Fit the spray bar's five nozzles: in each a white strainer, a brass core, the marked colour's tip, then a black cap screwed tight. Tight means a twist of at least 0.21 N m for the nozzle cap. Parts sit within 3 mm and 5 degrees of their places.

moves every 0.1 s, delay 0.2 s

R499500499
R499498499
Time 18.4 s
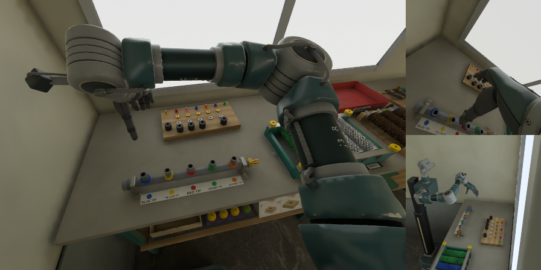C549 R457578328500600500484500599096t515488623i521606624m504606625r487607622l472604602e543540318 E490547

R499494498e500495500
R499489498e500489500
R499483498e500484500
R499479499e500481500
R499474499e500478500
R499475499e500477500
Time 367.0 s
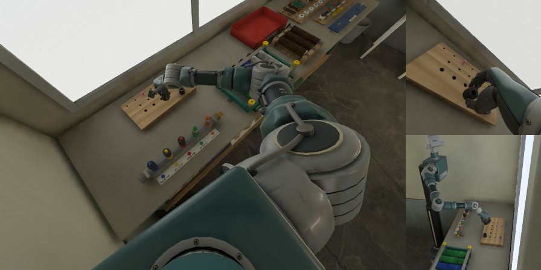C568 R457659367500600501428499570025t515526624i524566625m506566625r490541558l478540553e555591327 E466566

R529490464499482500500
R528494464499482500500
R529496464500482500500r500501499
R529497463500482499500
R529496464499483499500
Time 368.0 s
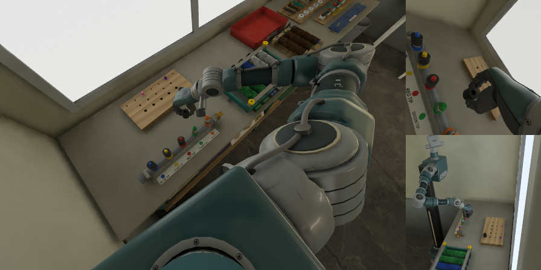C568 R487649331499600501401499515025t515526624i524566625m506566625r490542556l478542551e589571317 E466566

R511509485500493499500
R505509492500497500500
hold
R500501498
hold
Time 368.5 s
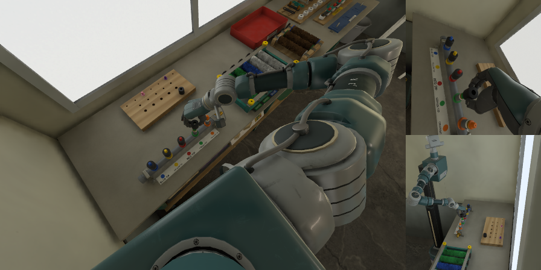C568 R494653323499600500400499500025t515526624i524566625m506566625r490542556l478542551e592569314 E466566

hold
R498503500
R496508501
R497510500
R498511499
R499511498e496502503
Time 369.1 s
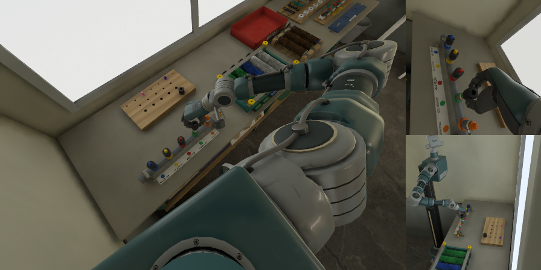C568 R493655323499600500400499500025t515526624i524566625m506566625r490542556l478542551e591571315 E466566

R500510498
R500509499
R500510498
R499509498
R499507498
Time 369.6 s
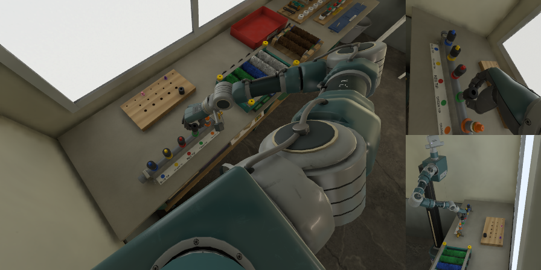C568 R493661324499600500400499500025t515526624i524566625m506566625r490542556l478542551e589573316 E466566

R500505498
R500504498
hold
R500500498500501500500
R500500498500508499500
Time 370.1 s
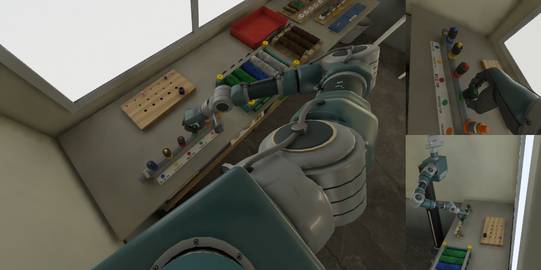C568 R493664324499600500400499500025t515526624i524566625m506566625r490542556l478542551e588574316 E466566

R500500498500516499500
R500500498500520500500t503514497r499501499
R500500498500522500500
R500500498500525500500
R500500498501529500500
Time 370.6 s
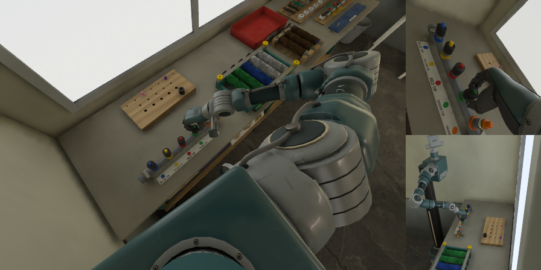C568 R493664323500600500404500527025t515526624i524566625m506566625r490543556l478542551e590578313 E466566

R499500497501534500500
R499500497500539500500
R499499498500542501500
R499499498500544500500
R499499497500545500500
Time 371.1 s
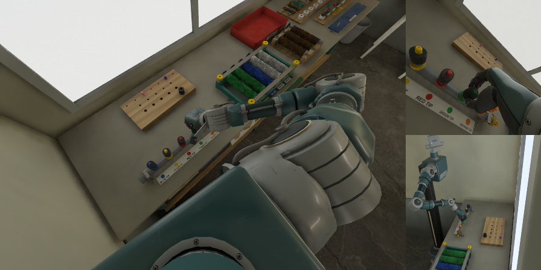C568 R493664323499600500446499584025t515526624i524566625m506566625r489543556l478542551e589591307 E466566

R499499497500545500500e471541489
R499499497500540500500
R499499497500533499500
R500499497500519499500
R499499497500507499500
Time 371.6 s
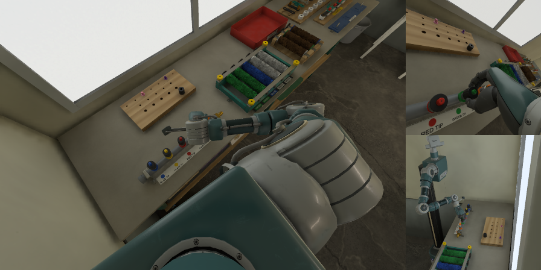C568 R493664323499600500509500600025t516527624i524566625m506566625r489543556l478542551e575611301 E466566

hold
hold
R499499497500499500500t501510497i499494498m500494498
R499499498500498500500t500503499i500498499m500498499
Rt500499500i500501500m500501500
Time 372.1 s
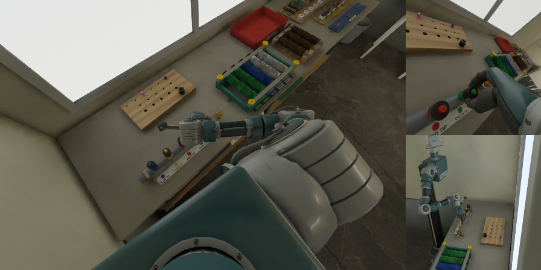C568 R493664323500600501515499599025t516527624i524567625m506567625r489543556l478542551e573613300 E466566

Rt500499500i500501500m500501500
Rt500498500i500502500m500502500
R500499498500497500500t500498500i500502500m500502500
R500500498500484500500t500494500i500505500m500505500r500499501l500499501
R500500499500469499500t500492500i499508500m500508499r500499502l500500503
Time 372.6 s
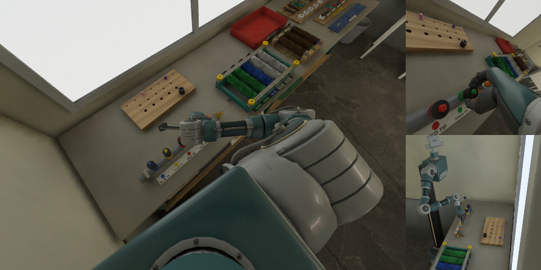C568 R493664323500600501512499599031t516524624i524570625m506570626r489543556l478542551e574612301 E466566

R500499500500456499500t500494500i499506500m500506500r500498506l501498505e533455516
R499499500500449500500r500499504l501499503
R500499499500447500500r501497504l501498505
R500499498500448500500r501498503
R500498499499452500500r500499503
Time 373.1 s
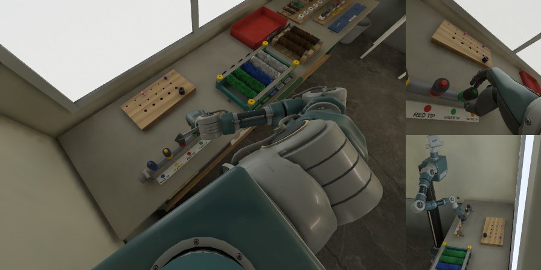C568 R493664323501600500439500579045t515517624i523577625m506577625r490540561l478540556e588592307 E466566

R499499500499458501500r500500502l500500502
R499499500500465501500r500500502
R499499500500469501500r500501502
R499499499500471500500e491479517
R499499499500472500500e487479519
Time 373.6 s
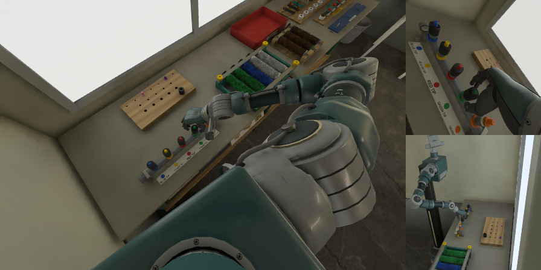C568 R493664323500600500402500518045t515517624i523577625m506577626r490539565l478539560e590577314 E466566

R500499500500473500500
R500499499500473500500
R499499498500470500500
R499499497500464500500e484505510
R498499498500458500500
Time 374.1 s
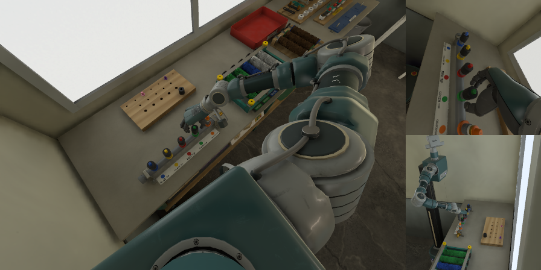C568 R493664324500600500406500467045t515517624i523577625m506577626r490540566l478539560e583572321 E466566

R498499498500451500500
R498499498499447500500
R499500498500445499500e458509517
R500500499500445499500
R500500499501445499500
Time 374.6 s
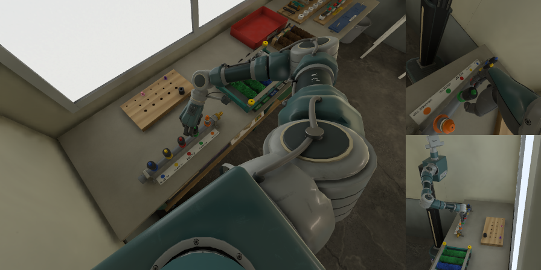C568 R493664323499600500476499403045t515517624i523577625m506577626r490540566l478539560e567578328 E466566

R500500498501445499500e456503512
R500499498501444499500
R500500499501444499500
R500500499501445499500e468497505
R500500499501448499500
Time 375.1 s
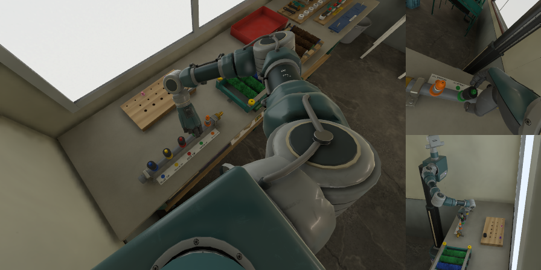C568 R494663324500600499570499428045t515517624i523577625m506577626r490540566l478539560e546579334 E466566

R500500499501456500500
R500500498501466500500
R500499498500481500500
hold
hold
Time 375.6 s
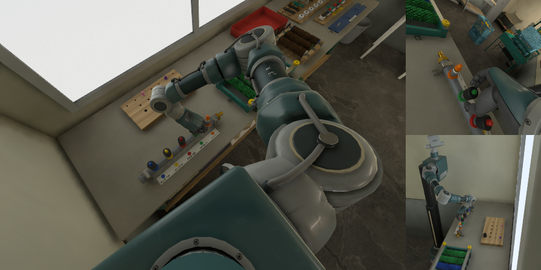C568 R494663324500600499598500481045t515517624i523577625m506577626r490540566l478539560e538577336 E466566

Rm500499500
Rt500505500i500495500m500495500
Rm500495500
Rm500495500
Rt499504500i500495500m500495500
R500500499t499504500m500495500
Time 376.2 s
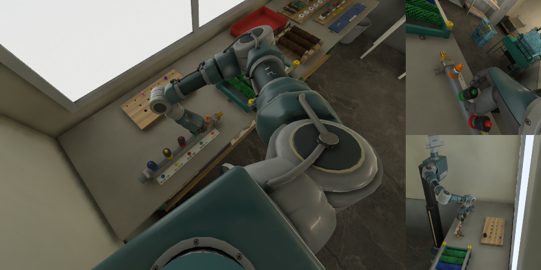C568 R494663324500600499598500481036t516521624i523572625m506572626r490540566l478539560e538577336 E466566

Rt500504500i500495500m500494500
Rt500504500i500495500m500499500
Rt500504500i501500500
Rt500501500i500499500m500498499
Rt500505498i500497499m500494498r500500499l501500499
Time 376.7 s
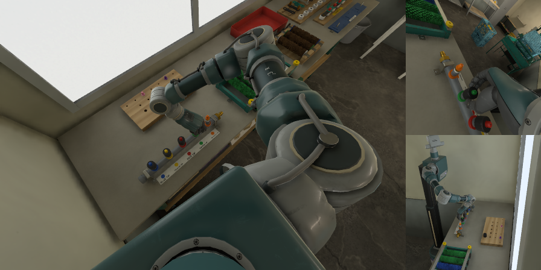C568 R494663324500600499598500481028t515526625i524568626m506569626r490540566l478539560e538577336 E466566

Rt501510497i499493498m500491497r500500497l501500497
Rt501513497i499491498m500490497
R499500499501509500500t501513497r500500497
R499500499501523500500i499493498r500500497l501501497e505502499
R499500499500537500500
R499500499500546500500t502512497r500500497
R499500499500551500500r500500497l500500498e525502497
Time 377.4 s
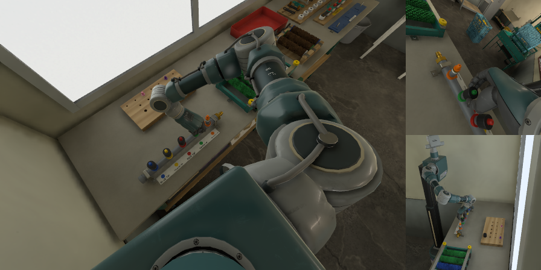C568 R494663324501600500592500460025t514527624i524567625m507567626r490540561l479540556e540578335 E466566

R499500498500553501500
R499500498500553501500r500501498l500500498
R499499499500552501500
R499499499500552501500e539497490
R499500498500552501500r499501499l500501499
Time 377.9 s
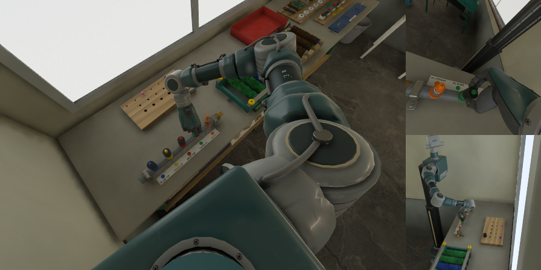C568 R493664324500600500521500402025t515527624i524567625m507567625r491540558l479540553e556579332 E466566

R499499498500552501500
R499499498500551501500
R499499499500546501500t501514497m499493498r500501499l500501499e532490486
R499499499500539501500
R499499499500533501500
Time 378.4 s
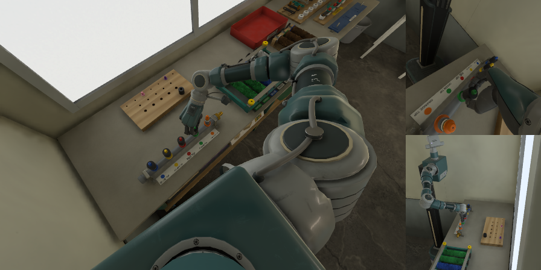C568 R493664323500600500433500426025t516526624i524566625m507566625r490541557l478541552e576575324 E466566

R499499499500529500500
R499499498500525500500
R499500498500523500500
R499500498500521501500
R499499498500520501500
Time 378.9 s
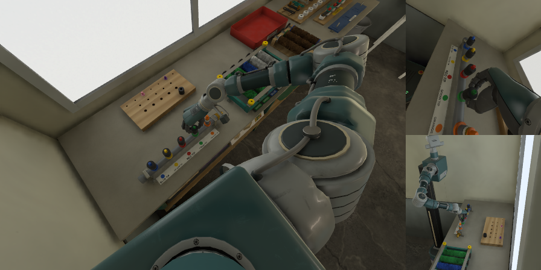C568 R493664324500600500404500472025t516526624i524566625m506566626r490542556l478542551e584572320 E466566

R499499498500520500500
R499499498500520500500
R499500498500520500500
R499500498500521500500
R499499498500521500500
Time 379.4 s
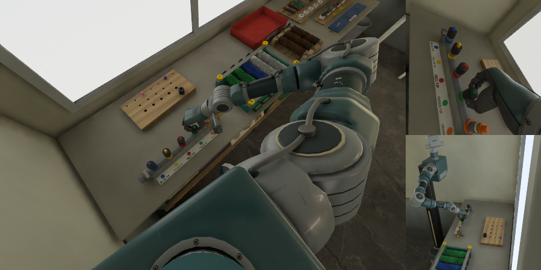C568 R493664323500600500400500509025t515526624i524566625m506566626r490542556l478542551e588573317 E466566

R499500498500522500500
R499500498500525500500
R499499498501527500500
R499499498501531500500e496516496
R499500498500535500500
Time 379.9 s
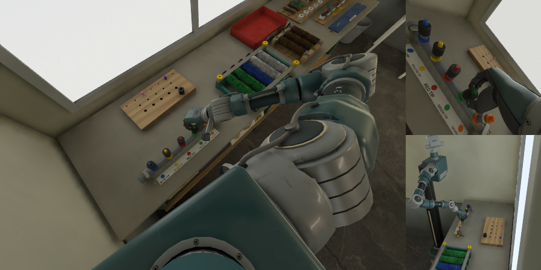C568 R493664323500600500412500548024t514526624i524565625m506566626r490542556l478542551e589580313 E466566

R499500498500538500500
R499500498500542500500
R499500498500544500500t504514496i499495499r500501500
R500500498500545499500
R500500498500542499500e469536493
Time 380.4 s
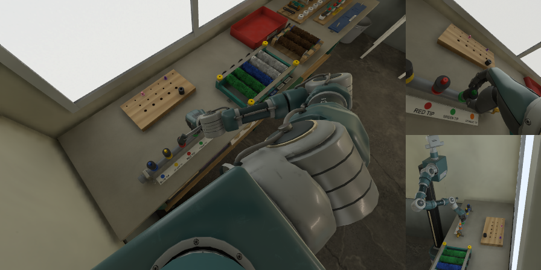C568 R492664323499600500470500595024t513526624i524565625m506566626r490542556l478542551e581596310 E466566

R499500497500537499500
R499500497500525499500
R500500497500511499500
hold
hold
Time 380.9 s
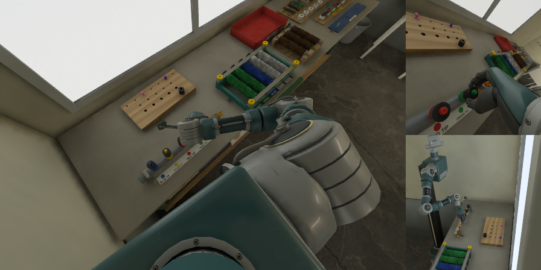C568 R493664323499600501522500598024t514527624i524566625m506567626r490543556l478542551e570609307 E466566

Rt503512497
R499500498t501506499i499497500m500496499
R499500498500499500500t499500500i500499500m500500501
Rt500499500i500501500m500501500
R500500498500499499500t500498500i500502500m500502500
R500500498500499499500t500498500i500502500m500502499
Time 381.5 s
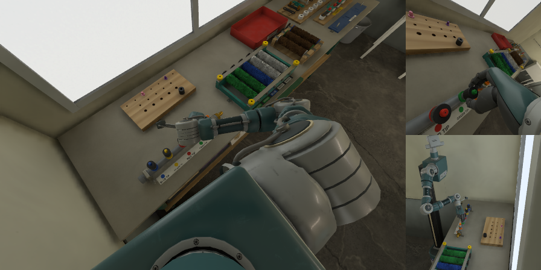C568 R493664323500600501522499598026t514526624i524567626m506568627r490543556l478542551e570609307 E466566

R500500499500497500500t500497500i500503500m500503500
R500500499500485500500t500492500i500508499m500510499r500498504l500499501
R500499499500470500500t501493500i500507500r500499504l501498505
R500499499500458500500m501505499r500497504l500499504e533459511
R500499499500450500500r500499505l500499503
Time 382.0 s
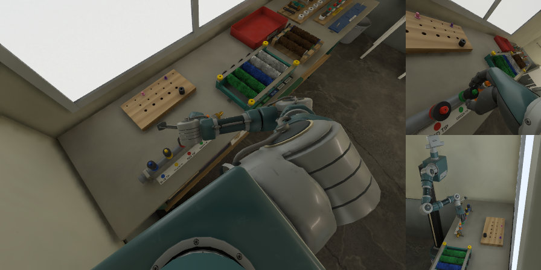C568 R493664323500600500499500600042t514519624i524575625m506577625r490541559l478541552e576604308 E466566

R500499499500447500500m500499500r500499505l501498503
R500499499500448500500m500499500l501498503
R500499499500452500500
R500499499500457500500r500500501
R499499499499463500500r500500501l500501501
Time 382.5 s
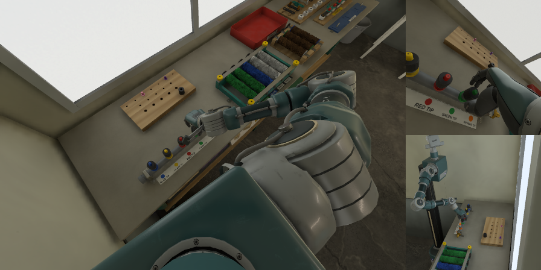C568 R493664323500600500426500567045t515517624i524577626m506577625r490540565l479538558e589583312 E466566

R499499500499467501500
R499499500500470501500
R500499500500472501500l500500501e489480516
R500499499500474500500
R499499500501476500500
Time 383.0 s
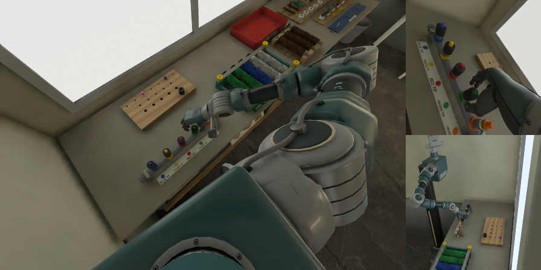C568 R493664323500600500400500509045t515517624i524577626m506577625r490540566l479539559e586572319 E466566

R499500498500474500500
R499499498500471499500
R499499497500466500500
R499499497500461500500
R499499498500455500500e472508514
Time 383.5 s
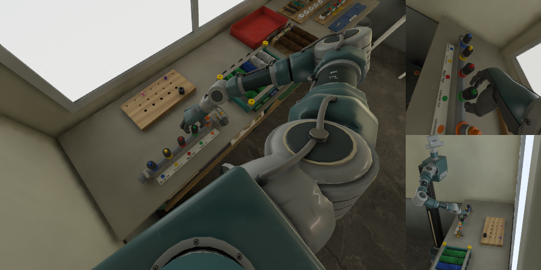C568 R493664324500600500408500461045t515517624i524577626m506577625r490540566l479539559e580571324 E466566

R499499499500449500500
R499500499500447500500
R499500498500447499500e457508515
R500500498501446499500
R500500498501446499500
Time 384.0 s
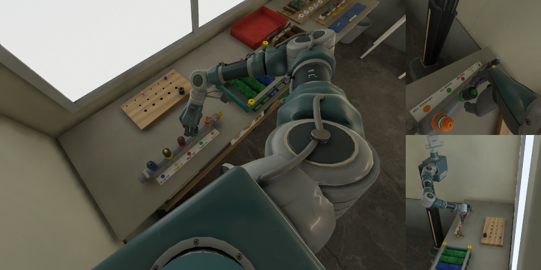C568 R493664323499600499472499404045t515517624i524577626m506577625r490540566l479539559e562575331 E466566

R500500499501446499500e459500509
R500500499501446499500
R500500499501447499500
R500500499501447500500e470494504
R500500499501453500500e473489504
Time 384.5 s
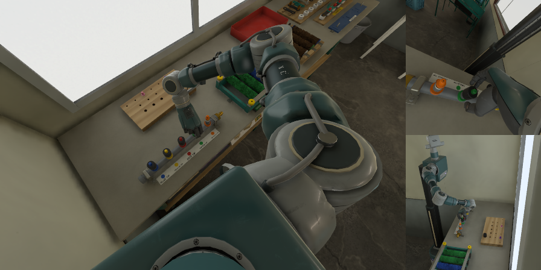C568 R493664324500600499564499423045t515517624i524577626m506577625r490540566l479539559e543576335 E466566

R500500499501462500500
R500500498501475500500
hold
R499499499500498499500
hold
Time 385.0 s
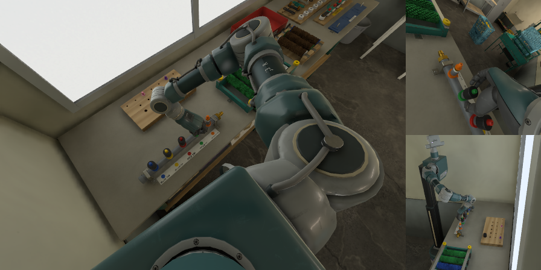C568 R494664324500600500598500481045t515517624i524577626m506577625r490540566l479539559e535573337 E466566

Ri500498500
R500500498t500505500i500494500m500495500
hold
Ri500494500m500495500
Rt500504500i500494500m500495500
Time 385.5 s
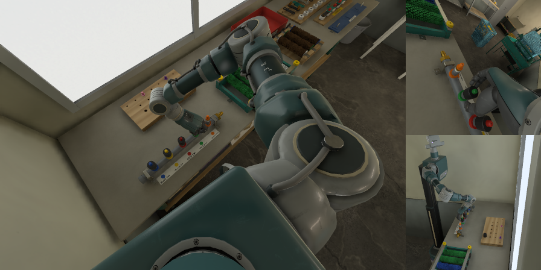C568 R494664324501600499598499481037t515520624i524572626m506574625r490540566l479539559e534573337 E466566

Ri500494500m500495500
Rt500503500m500495500
Rt500504500i499499499m500498500
Rt500504500m500501500
Rt500504500
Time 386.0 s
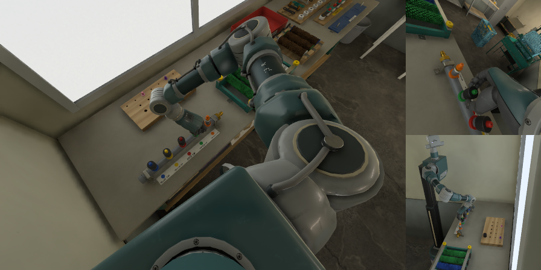C568 R494664324501600499598499481028t515524624i524567626m506568625r490540566l479539559e534573337 E466566

Rt500502499i500495499m500496499
Rt500507498i499491499m500492498r500500498l500501498
Rt501511497i499489498m500490497r500500497l501500497
R499499499501509501500t501512497l501501497
R499499499501524500500m500493498r500500497l501501497e508501500
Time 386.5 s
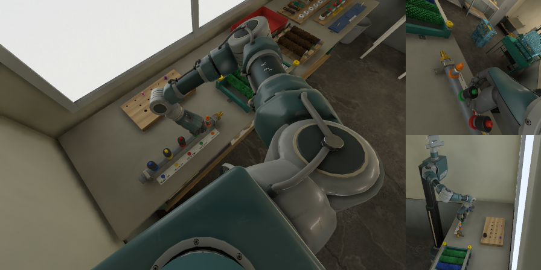C568 R494664324501600499598499481026t515527624i524567626m506567625r490540565l478539558e534573337 E466566

R499499499500538500500r500500497
R499499499500548500500l500500498
R499499498500552501500r500500497l500500498e529504497
R499499498500554501500
R499500499500554501500r500501497l500501498
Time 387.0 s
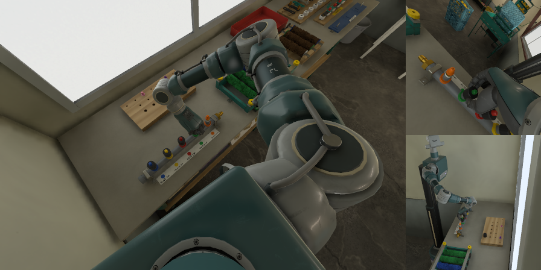C568 R494664324501600500563500422025t515527624i524566626m507567625r490540560l479540554e543574336 E466566

R499499499500553501500e540499492
R499499498500553501500
R499499498500554501500r499501498l500501499
R499499499500552501500e543493485
R499499499500550501500
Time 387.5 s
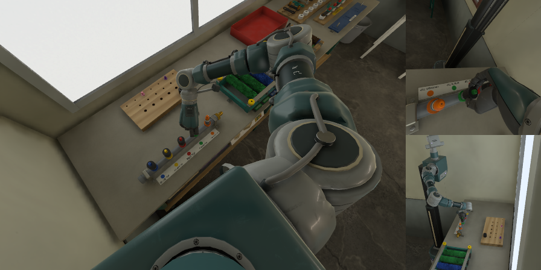C568 R493664323500600500479500402025t516526624i524566626m507566625r491541558l479541552e564574330 E466566

R499499499500545501500t501513497i498493498m499495498r500502499l500500499
R499499498500538501500
R499499499500531500500e517491492
R499499499500526500500
R499499499500523501500
